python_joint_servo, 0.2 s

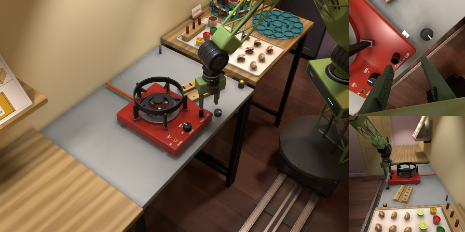R joints -15 33 104 0 43 95, 800 198 933, 0 1 -100, -99 -16 0, 54. Torso joints 545. Base. Camera 1143 1233 1998, -13 -68 -72, -98 19 0
arm.servo_j([-0.260, 0.578, 1.808, 0.009, 0.752, 1.659])
arm.gripper.move(0.054)
torso.move(0.545)
base.move(0.000, 0.000, 0.000)

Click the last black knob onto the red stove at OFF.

arm.servo_j([-0.244, 0.553, 1.896, 0.008, 0.689, 1.797])
